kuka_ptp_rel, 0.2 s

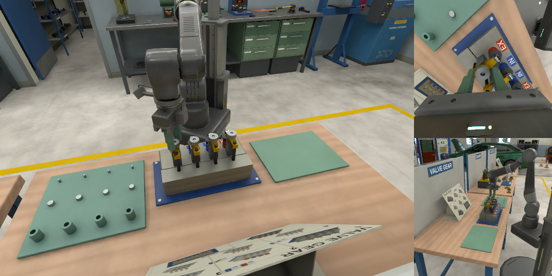R joints -30 17 95 0 68 -68, 435 143 166, 0 0 -100, -99 -14 0, 37. Torso joints 425. Base. Camera 819 437 561, -70 -34 -63, -43 90 -1

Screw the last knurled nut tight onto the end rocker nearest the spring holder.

PTP_REL {A1 -0.02, A2 -0.16, A3 0.18, A4 -0.21, A5 -0.30, A6 -25.80}
